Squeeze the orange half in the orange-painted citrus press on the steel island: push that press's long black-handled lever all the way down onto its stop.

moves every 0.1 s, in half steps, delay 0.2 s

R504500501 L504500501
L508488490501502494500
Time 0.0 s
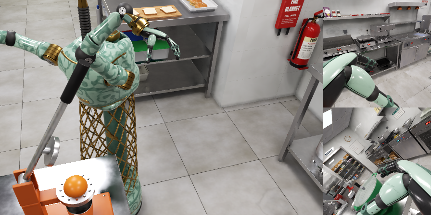C539 R316658491565499424425513435080t513490603i518589604m503590605e333681581 L506636472520572434402510482080t513510603i518411604m503411605e440648494

R505498503 L515470474499506486500
L521450456499510478500
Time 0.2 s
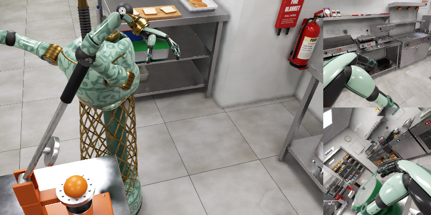C539 R316658491565499424425513435080t513490603i518589604m503590605e333681581 L507635471521572434402512482080t513510603i518411604m503411605e440648494

L524436441501512469500
L521432436501514465500e524488499
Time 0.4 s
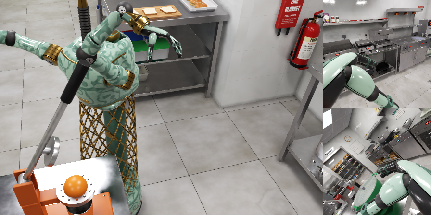C539 R316658491565499424425513435080t513490603i518589604m503590605e334681581 L508631468523571433403517485080t513510603i518411604m503411605e441647494

L516434435501516465500e520486506
L511436438498516464500e519488504
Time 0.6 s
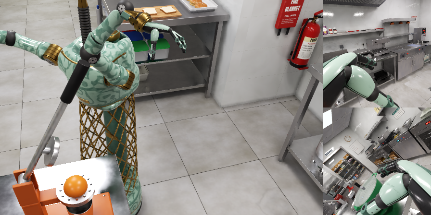C539 R316658491565499424425513435080t513490603i518589604m503590605e334681581 L510624461528569433405529490080t513510603i518411604m503411605e444646493

L504440442498516464500e520492498
L497446441500516463500e518494498
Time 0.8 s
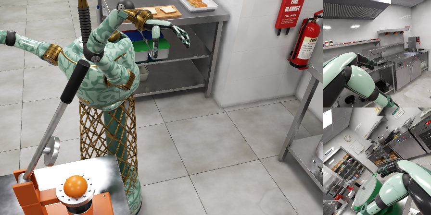C539 R316658491565499424425513435080t513490603i518589604m503590605e333681581 L512615452534564431410544496080t513510603i518411604m503411605e448643494

L495450442502516463500
L490454445500516463500
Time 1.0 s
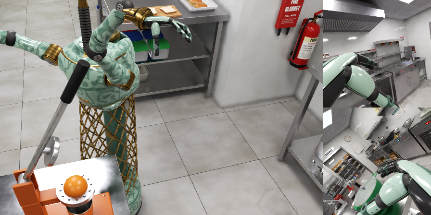C539 R316658491565499424425513435080t513490603i518589604m503590605e333681581 L512610447537560429415553500080t513510603i518411604m503411605e450643493

L484460446500516463500
L478466447502516463500
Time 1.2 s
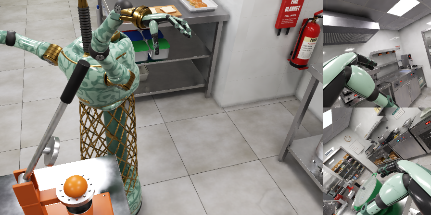C539 R316658491565499424425513435080t513490603i518589604m503590605e334681581 L510604439542554427425566507080t513510603i518411604m503411605e453642493

L474470448502516465500
L469474452502516465500
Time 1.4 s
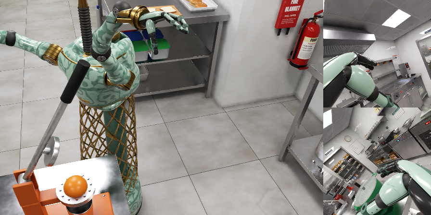C539 R316658491565499424425513435080t513490603i518589604m503590605e334681581 L508600435544550426433574510080t513510603i518411604m503411605e454642492

L465480454502514465500
L461484455502514465500
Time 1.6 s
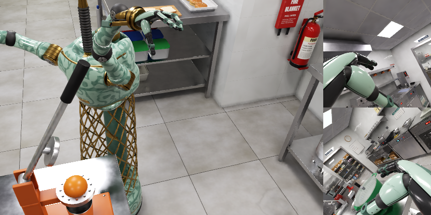C539 R316658491565499424425513435080t513490603i518589604m503590605e333681581 L505597429546545424444582515080t513510603i518411604m503411605e455642491

L457490454504514464500
L455496455504514464500
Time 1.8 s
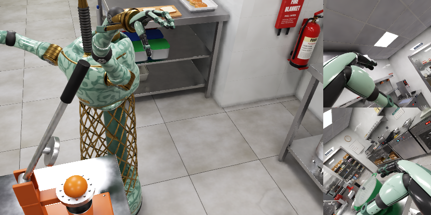C539 R316658491565499424425513435080t513490603i518589604m503590605e334681581 L499594422548538421460590519080t513510603i518411604m503411605e455643490

L452500457506514464500
L448506458506514464500
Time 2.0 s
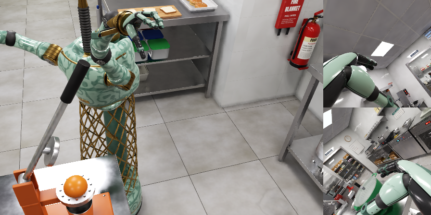C539 R316658491565499424425513435080t513490603i518589604m503590605e334681581 L493593417549533419474594523080t513510603i518411604m503411605e454644489

L444510461506514464500e483514487
L444516461507514466500
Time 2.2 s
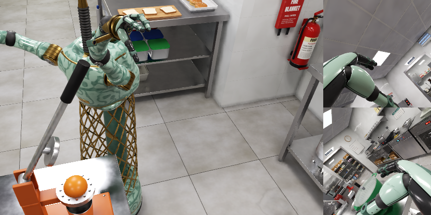C539 R316658491565499424425513435080t513490603i518589604m503590605e334681581 L487594412549528418488596526080t513510603i518411604m503411605e452645488

L444522461507512466500
L444528461508512463500
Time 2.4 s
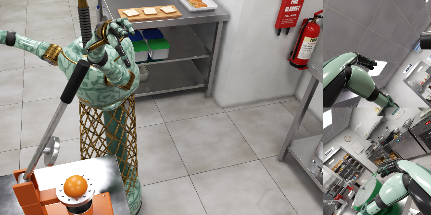C539 R316658491565499424425513435080t513490603i518589604m503590605e334681581 L480595408549524416502596529080t513510603i518411604m503411605e450646487

L444532461508512463500
L449536462509510465500
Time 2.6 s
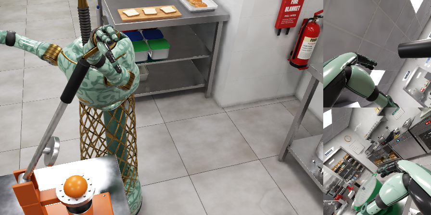C539 R316658491565499424425513435080t513490603i518589604m503590605e334681581 L475597404548521415513594530080t513510603i518411604m503411605e449647487

L453542461511510465500e498510490
L463542463511508467500e500512484
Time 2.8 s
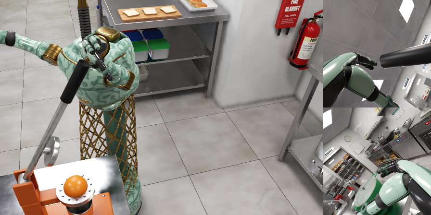C539 R316658491565499424425513435080t513490603i518589604m503590605e334681581 L469600400547516413527591532080t513510603i518411604m503411605e448647488

L474540465510506469500
L484534473507506476500
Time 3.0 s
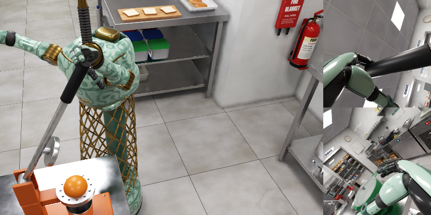C539 R316658491565499424425513435080t513490603i518589604m503590605e334681581 L462605394546513412542584535080t513510603i518411604m503411605e448648486

L494528481504504483500
L500518492504502489500
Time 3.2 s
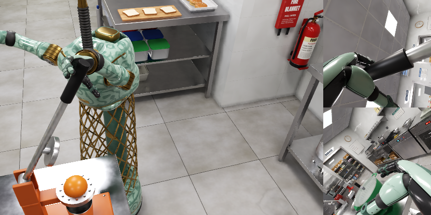C539 R316658491565499424425513435080t513490603i518589604m503590605e334681581 L459609390546511412550578536080t513510603i518411604m503411605e449650484

hold
hold
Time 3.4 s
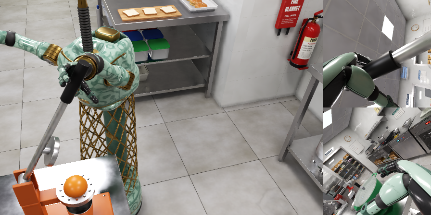C539 R316658491565499424425513435080t513490603i518589604m503590605e334681581 L459611389546510412554575537080t513510603i518411604m503411605e449651483

hold
L505504503
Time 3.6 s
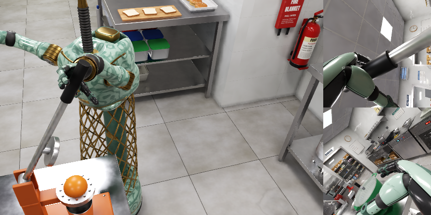C539 R316658491565499424425513435080t513490603i518589604m503590605e334681581 L459611389546510412555575537080t513510603i518411604m503411605e449651483

hold
L509508504500500502500t500496501i500505501m500505500
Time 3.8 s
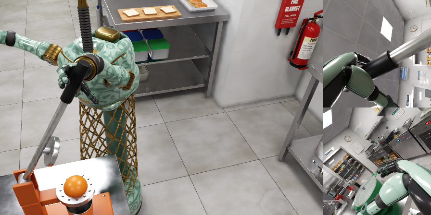C539 R316658491565499424425513435080t513490603i518589604m503590605e334681581 L459611389546510412555575537080t513510603i518411604m503411605e449651483

L526518509506496509500t500488501i500512501m500512500
L546532514510492516500t500489501i500513501m500512500
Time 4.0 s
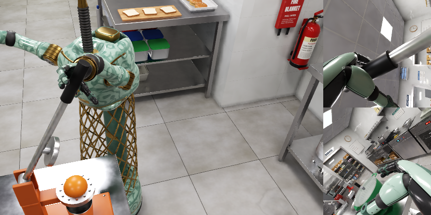C539 R316658491565499424425513435080t513490603i518589604m503590605e334681581 L459611389546511412554575537080t513510604i518412605m503411605e448651483

L564548521515488521500t500488500i500511500m500512500
L575562524518484525500t500489500i500496500m500497500
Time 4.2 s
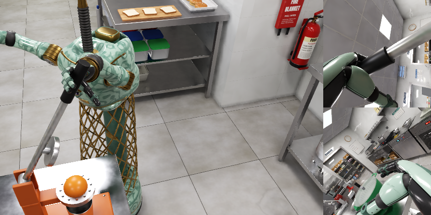C539 R316658491565499424425513435080t513490603i518589604m503590605e334681581 L462613389547515413551576540071t513503605i518420606m503418605e448650484

L578572522521484528500t500488500
L578580518522486528500t500488500
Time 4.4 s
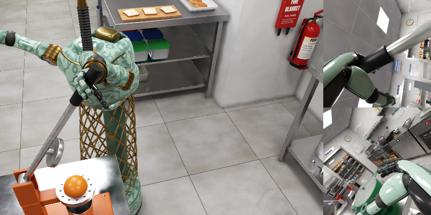C539 R316658491565498424425513435080t513490603i518589604m503590605e334681581 L471620393550526417539578549058t513495605i518425606m503424605e445649487

L571586517522486528500t500489500
L567592514522488528500t500490500
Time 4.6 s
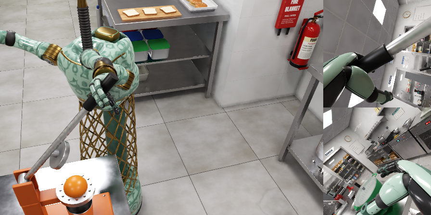C539 R316658491565499424425513435080t513490603i518589604m503590605e334681581 L477627394551535421531578555058t513489605i518419606m503419605e445648488

L563598509522488528500t500498499i500503500m500503500
L560604503525490529500t501487496i500513501m500508500
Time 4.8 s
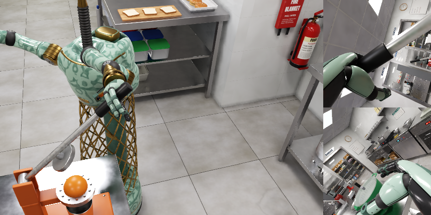C539 R316658492565498424425513435080t513490603i518589604m503590605e334681581 L483635397550546427521576562052t513483605i518418606m503418605e446648489

L556608502527490529500t503474489i499524499m500515499
L545604511524492527500t504466484i499528497m500516498
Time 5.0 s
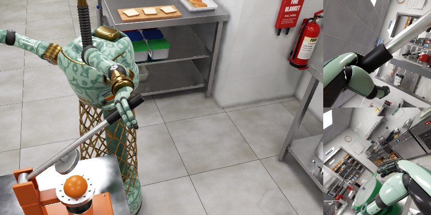C539 R316658491565499424425513435080t513490603i518589604m503590605e333680581 L491649398546559434508571570044t513478604i518423606m503421605e448647488

L538602514524494527500t499513503i500497499m500504500
L535606509524494527500i501496500m500506501
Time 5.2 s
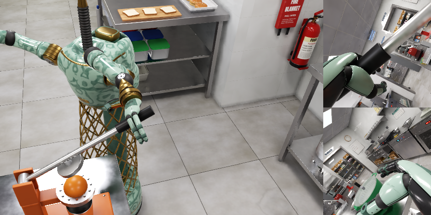C539 R316658491565499424425513435080t513490603i518589604m503590605e333681581 L495660400542569441500565576011t515460597i517441605m503431604e449647487

R507500496 L528608504525494529500i501501500m500511501e514510481
L520604506523496532500t500492499i500514498m500504500
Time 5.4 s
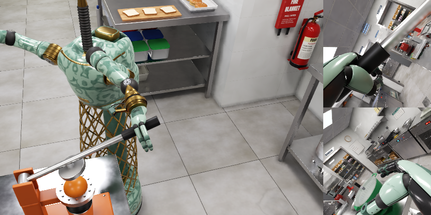C539 R316658492565498424425513435080t513490603i518589604m503590605e333681581 L498671401536578448492558581026t514472602i517436605m503433605e452647485

L511598506521496532500t503469489i499522494m500505497
L507594503517496533500t505459480i499524490m500507496
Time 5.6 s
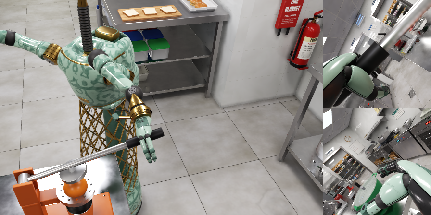C539 R316658491565499424425513435080t513490603i518589604m503590605e333680581 L499679402530584454487552585029t513482604i518440605m503439605e453648484

L503584497510498528500t503473485i500515493m500506497
L503574493505500523500t502488495i500506498m500501500
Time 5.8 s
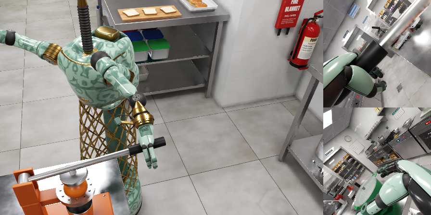C539 R316658492565498424425513435080t513490603i518589604m503590605e333680581 L499691404518590460479543588000t514461598i517454601m503442603e457649481

L502562491504500518500t501499500i500501500m500495502
L502552491503500512500t499524508i500490504m500499504
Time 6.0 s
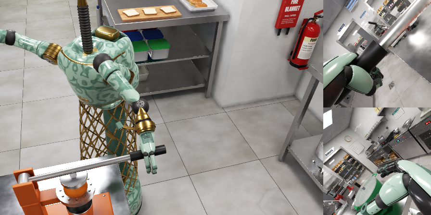C539 R316658492565498424425513435080t513490603i518589604m503590605e333680581 L498698404511591461475541588000t513458597i518454602m503445602e459651479

L504542491504500507500t499527507
L507540492t499526505
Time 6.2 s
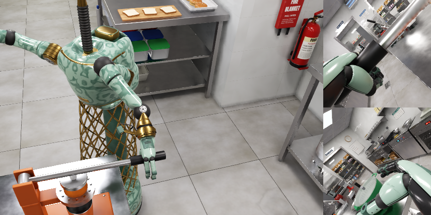C539 R316658492565498424425513435080t513490603i518589604m503590605e333680581 L498702404507591460474541588004t513464600i517451603m503442604e459653477

L507530492t500516502
L507520492t500507501
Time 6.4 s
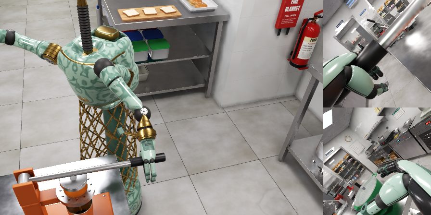C539 R316658492565498424425513435080t513490603i518589604m503590605e333680581 L497703404506592460473540588023t513479604i518445605m503443606e459653477

Lt501501501i500501500
L506518490t501496500m500500499
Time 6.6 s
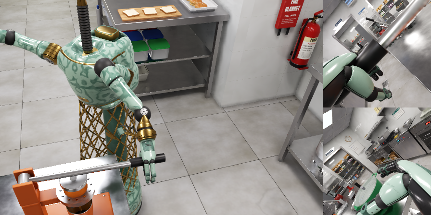C539 R316658492565498424425513435080t513490603i518589604m503590605e334680581 L497704404506592462473538589033t512490606i518444606m503444606e460652477

Lt501493500
Lt500492500
